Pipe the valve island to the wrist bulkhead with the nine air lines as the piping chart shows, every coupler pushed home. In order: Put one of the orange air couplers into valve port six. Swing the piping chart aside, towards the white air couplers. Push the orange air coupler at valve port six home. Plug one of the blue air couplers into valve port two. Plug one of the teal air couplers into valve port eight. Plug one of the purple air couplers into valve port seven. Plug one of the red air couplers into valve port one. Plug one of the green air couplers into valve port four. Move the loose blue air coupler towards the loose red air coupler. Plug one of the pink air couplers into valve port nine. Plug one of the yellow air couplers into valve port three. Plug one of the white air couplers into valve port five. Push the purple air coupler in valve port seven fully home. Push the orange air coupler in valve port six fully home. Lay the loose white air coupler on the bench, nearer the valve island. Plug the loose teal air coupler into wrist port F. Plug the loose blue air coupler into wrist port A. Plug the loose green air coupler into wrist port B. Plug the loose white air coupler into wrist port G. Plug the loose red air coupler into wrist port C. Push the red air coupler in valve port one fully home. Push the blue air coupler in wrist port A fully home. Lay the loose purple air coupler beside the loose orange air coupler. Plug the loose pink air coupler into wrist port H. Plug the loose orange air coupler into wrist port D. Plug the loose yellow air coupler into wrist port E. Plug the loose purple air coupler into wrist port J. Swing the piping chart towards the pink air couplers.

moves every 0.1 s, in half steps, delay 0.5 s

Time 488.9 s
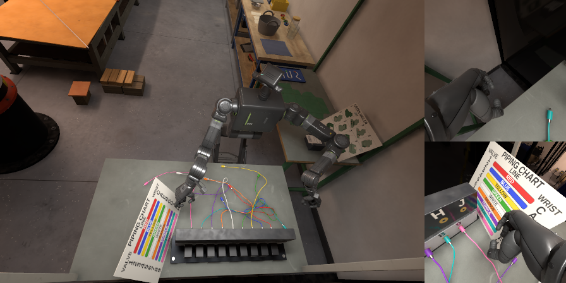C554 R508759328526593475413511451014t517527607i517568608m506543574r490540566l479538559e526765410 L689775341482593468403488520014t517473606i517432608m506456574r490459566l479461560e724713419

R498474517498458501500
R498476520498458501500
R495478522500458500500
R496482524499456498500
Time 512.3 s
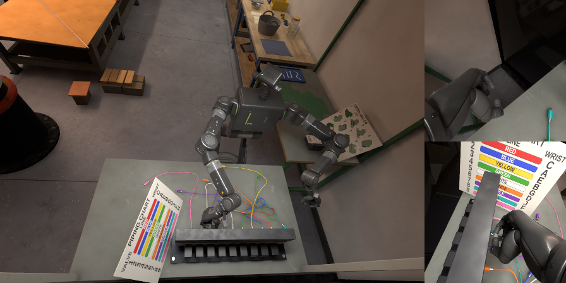C554 R540765302516590459404524515001t515534606i518556610m506545563r489543556l478542551e525706389 L689774341482593468403488520014t517473606i517432608m506456574r490459566l479461560e724713419

R508494491
R505494491
hold
hold
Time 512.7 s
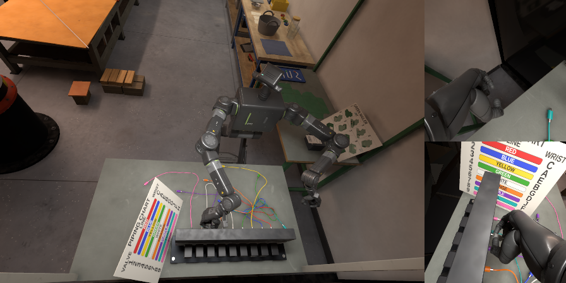C554 R540766302516590459404524515001t514534606i518556610m506545563r489543556l478542551e525705389 L689774341482593468403488520014t517473606i517432608m506456574r490459566l479461560e724713419

R503494490
hold
R503494488
hold
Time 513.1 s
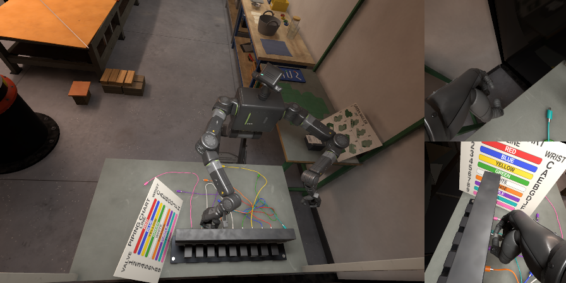C554 R540766302516590459404524515001t514534606i518556610m506545563r489543556l478542551e525705388 L688774341482593468403488520014t517473606i517432608m506456574r490459566l479461560e724713419

hold
hold
R502496499
R498498507
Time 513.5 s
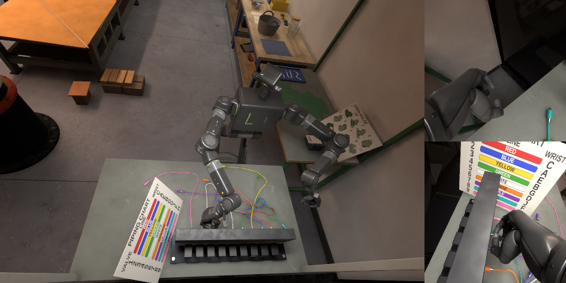C554 R540766302516590459404524515001t514534606i518556610m506545563r489543556l478542551e525705388 L688774341482593468403488520014t517473606i517432608m506456574r490459566l479461560e724713419

R497498510
R496498508
hold
Rt502511493i503485490
Rt501506496i502490494m500501499
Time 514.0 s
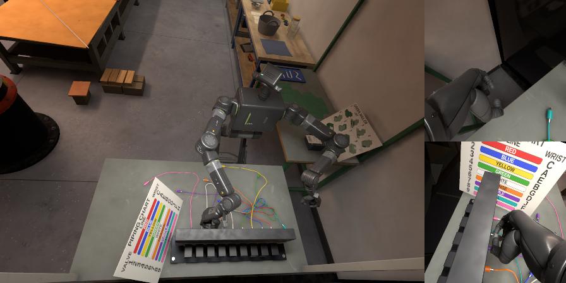C554 R540766302517589458404524514001t515534606i518556610m506545563r489543556l478542551e525705389 L688774341482593468403488520014t517473606i517432608m506456574r490459566l479461560e724713419

R500498503
hold
hold
hold
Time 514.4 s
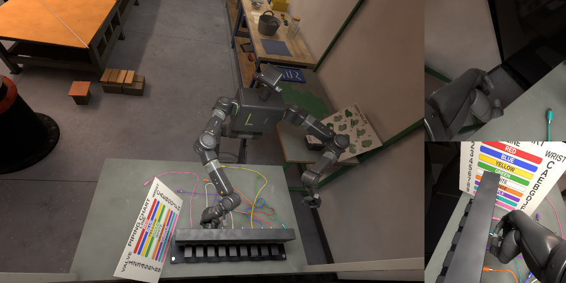C554 R540766303517589459404524514001t516534607i518556610m506545563r489543556l478542551e522705389 L689775341482593469403488520014t517473606i517432608m506456574r490459566l479461560e724713419

hold
R499498511
R498498520
R496496527
R496496531
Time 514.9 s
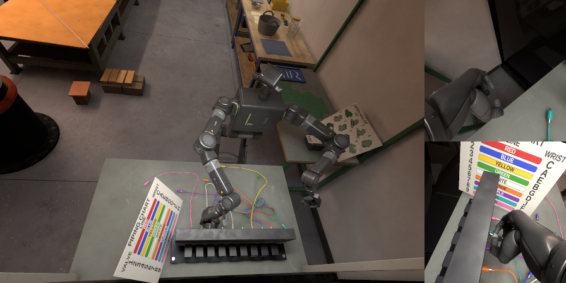C554 R540766303517590459404524514002t516534607i518556610m506546562r489543556l478542551e522705389 L689775341482593468403488520014t517473606i517432608m506456574r490459566l479461560e724713419

R498498532
R499500531
R499498521
hold
hold
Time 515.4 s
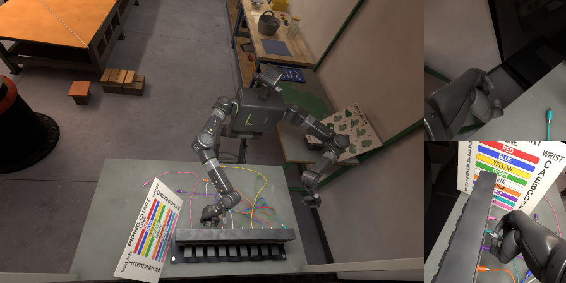C554 R539766306517590459404524514002t516534607i518556610m506546562r489543556l478542551e519704391 L689775341482593468403488520014t517473606i517432608m506456574r490459566l479461560e724713419

Rt500507496
hold
R494504512501494502500
R488512530501484504500
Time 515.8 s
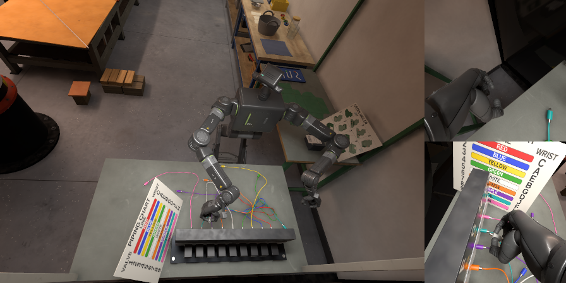C554 R539766311517589459404524514002t516534607i518556610m506546562r489543556l478542551e515703393 L689775341482593468403488520014t517473606i517432608m506456574r490459566l479461560e724713419

R477522551502474509500e446494528
R470530568502466512500e433494541
R467538577500462513500t500507495i502489493m500499501e428500547
R467542580500460513500t501509494i503487492e427508550
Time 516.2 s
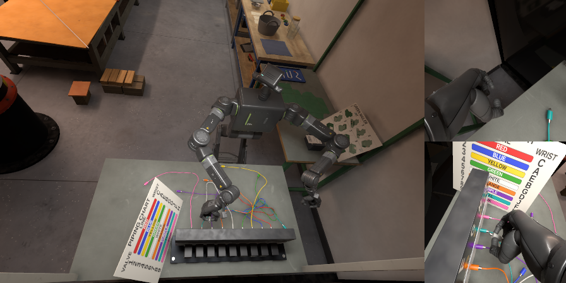C554 R539766311517590459404524514002t516534607i518556610m506546562r489543556l478542551e515703393 L689775341482593468403488520014t517473606i517432608m506456574r490459566l479461560e724713419

R470544575498460514500t501511493i503486491e437510550
R472548568498460514500t501512492i504484489
R478560559498460514500t501514491i504483488
R484578544498460514500t501515490i504481487e463548537
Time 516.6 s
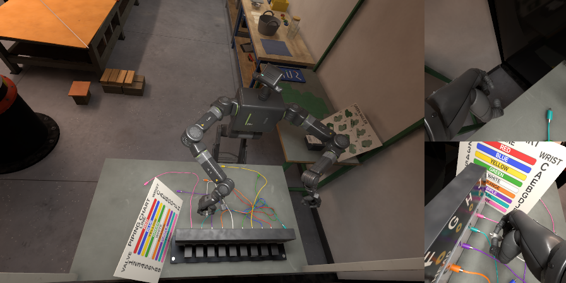C554 R535771321518591463402518496002t516534607i518556610m506546562r489543556l478542551e506702398 L689775341482593468403488520014t517473606i517432608m506456574r490459566l479461560e724713419

R490586529497466512500t501513492i503483489e479554522
R494580512496474508500t502514491i504482488e493546508
R498568504497484505500t502513492i503483489
R501546502t502514491i503483488e505532496
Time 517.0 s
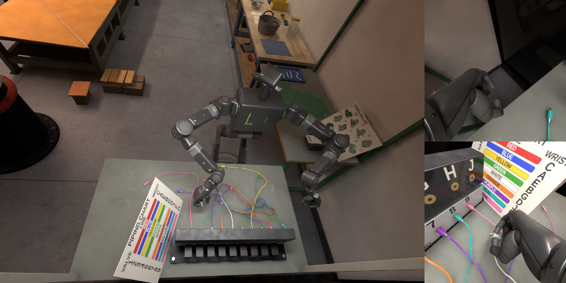C554 R529780335519592467405508469001t515534607i518556610m506545563r489543556l478542551e492704408 L688775341482593468403488520014t517473606i517432608m506456574r490459566l479461560e724713419

R501530502t502513492i503483489e501528502
R500520503t501509494i502487492m500501499
R498512501500500500500t501506496i502490494
Rt501508495i501489494
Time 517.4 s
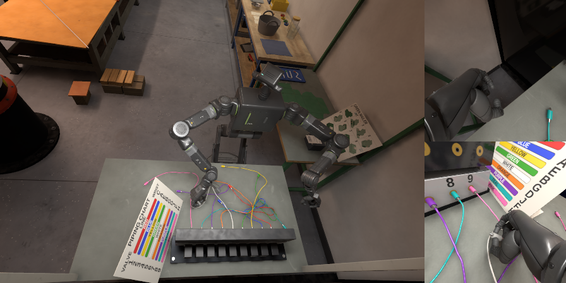C554 R527797340519593470414501449001t515534606i519556610m506545563r489543556l478542551e488713413 L688775341482593469403488520014t517473606i517432608m506456574r490459566l479461560e724712419

R498504501t502510494i500488493
Rt502511493i499487493
Rt503513492i500485491
R498502504500500500500t504514490i503483489
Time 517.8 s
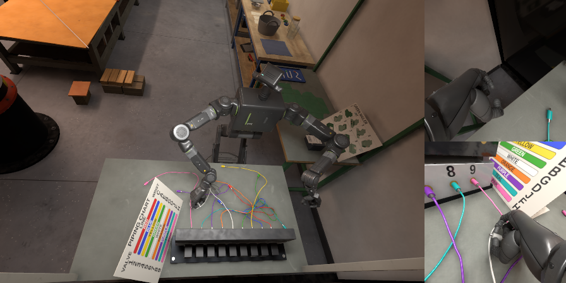C554 R527802340519593469415500448001t515534606i521555609m506545562r489543556l478542551e488718413 L689774341482593468403488520014t517473606i517432608m506456574r490459566l479461560e724712419

R500498503t504515490
hold
hold
hold
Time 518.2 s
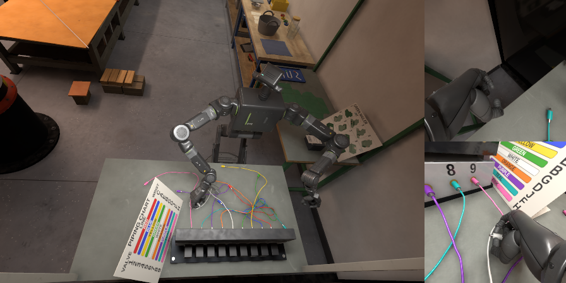C554 R527803340519593469415500448001t513534607i519556609m506546562r489543556l478542551e489719412 L689775341482593469403488520014t517473606i517432608m506456574r490459566l479461560e724713419

hold
hold
hold
hold
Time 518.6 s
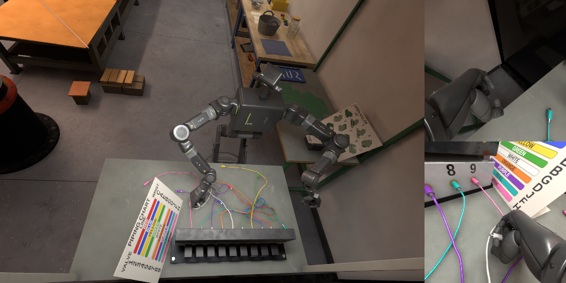C554 R527803340519593469415500448001t513534606i518556609m506546562r489543556l478542551e489719412 L688775341482593468403488520014t517473606i517432608m506456574r490459566l479461560e724713419

Rt504515491
Rt502507496i502491496
Rt500499500i500499500
Ri500501500
Rt500498500i499501500
Rt500498500i499502499
Rt500496501i499503499
Rt501492500i499511498m500499505r500499502l500499501
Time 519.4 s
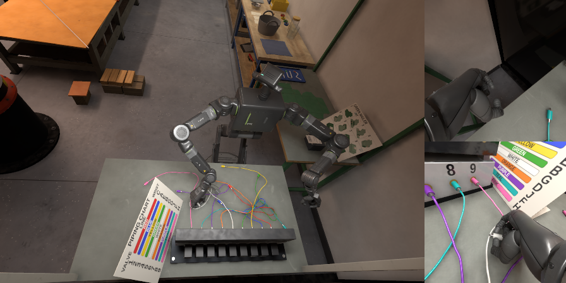C554 R527803340519593470415500448002t513534607i519556610m506546562r489543556l478542551e489719412 L688775341482593468403488520014t517473606i517432608m506456574r490459566l479461560e724713419

R500496500t503491499m500498507r500498506l501498505
Rt504491499i499506499m500498507r500499504l501499504
Rt503497500i500501500m500500506r501497504l501498504
Rt501503500m500500506r500499506l501499505
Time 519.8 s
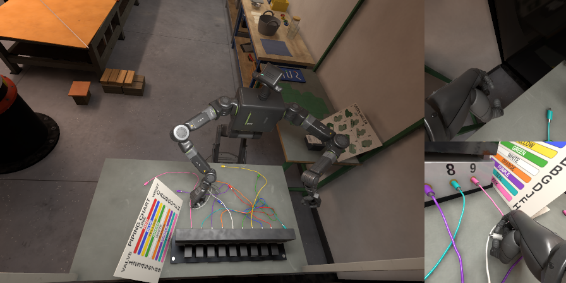C554 R527803340519593470415500448006t513531607i518558609m506546562r489543556l478542551e489719412 L688775341482593468403488520014t517473606i517432608m506456574r490459566l479461560e724713419

Rm500500504
R500496503t500501500i500498500r500501503
R499492506t500505499i501493498m500500498r500501499l500501499
R494476512t501509498i502490496m500500497r500500497l500500497
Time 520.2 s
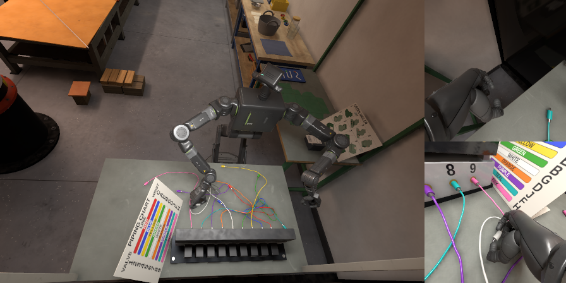C554 R527803340519593470415500448020t516521606i517568608m506543570r490541560l478540555e489719412 L688775341482593468403488520014t517473606i517432608m506456574r490459566l479461560e724713419

R489454522i502491497m500500497r500500497l501500497
R482446532t500498501i499506502m500500502r500500502l500500501
R477454539m500500502r500500502l500500502
R482472532m500500502r500500502
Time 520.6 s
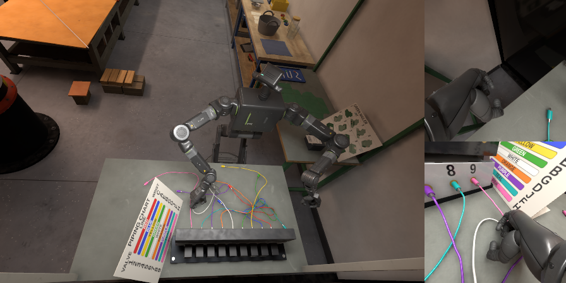C554 R527803340519593469415500448016t517524606i517567608m506543574r490540566l479539560e489719412 L688775341482593468403488520014t517473606i517432608m506456574r490459566l479461560e724713419

R491486517m500500501r500500501l500500501
hold
hold
hold
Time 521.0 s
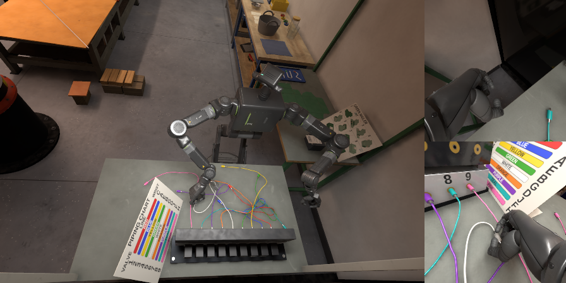C554 R525795344519593469415500448008t517530605i518563607m506543573r490540565l479539558e485716417 L688775341482593468403488520014t517473606i517432608m506456574r490459566l479461560e724713419

R501480502 L505482516499510498500
R500462503 L509466531499522498500
R499444506e492474512 L515448544498532497500
R500440510 L517442553498538497500
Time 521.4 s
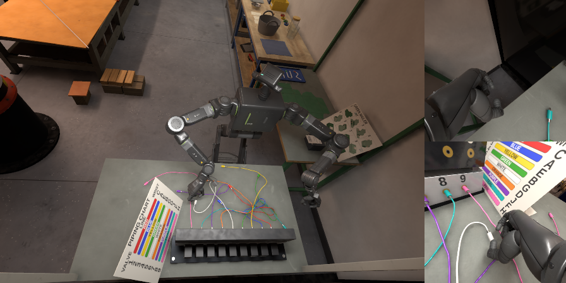C554 R523793347519593469415500448013t517527606i517567608m506543574r490540566l478539560e481714422 L688775341482593468403488520014t517473606i517432608m506456574r490459566l479461560e724713419

R499454518 L519436556498540497500
R500474523 L518436555498540497500
R499490518 L518436555499540496500
L518434555498542497500
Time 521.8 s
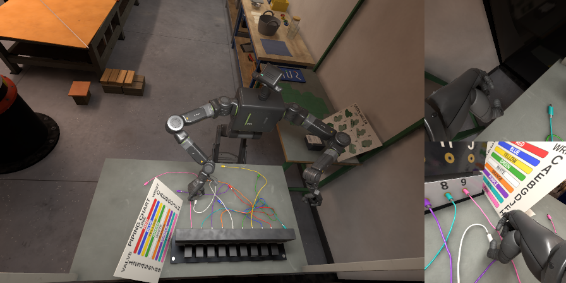C554 R523788347519593469415500448013t517527606i517567608m506543574r490540566l478539560e481713422 L689771344480593470405489529014t517473606i517432608m506456574r490459566l479461560e726711423

L518436552498542497500
L518438552498542497500
L517438553498540497500
L518436555497540500500
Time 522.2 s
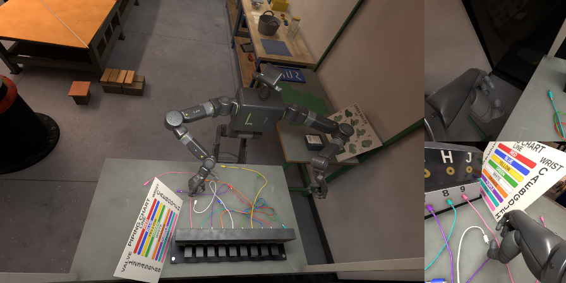C554 R523781351519593469415500448013t517527606i517567608m506543574r490540566l478539560e479710426 L693759355475593474416492553014t517473606i517432608m506456574r490459566l479461560e736708438

L518436555497542500500
L517436553496542498500
L517438553496542498500
L515440552497540500500
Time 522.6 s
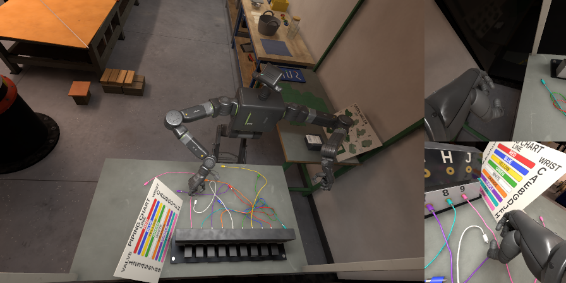C554 R523780351519593469415500448013t517527606i517567608m506543574r490540566l478539560e478710427 L696746365471594480434495575014t517473606i517432608m506456574r490459566l479461560e741707455

L514448543497534500500
L509462531497526500500
L505478516
L501492504500506500500
